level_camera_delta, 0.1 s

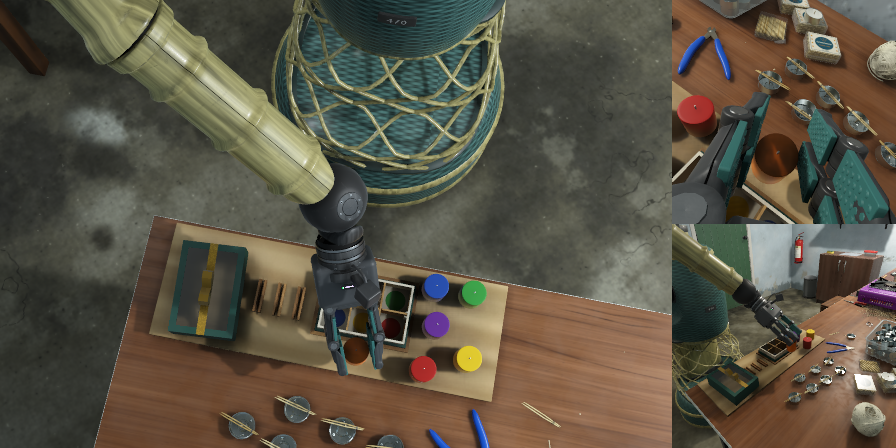R 31 1124 100, 14 62 -77, -98 0 -19, 36. Camera 1236, 0 97 24, 100 0 0

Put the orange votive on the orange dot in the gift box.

R494487528500490500496
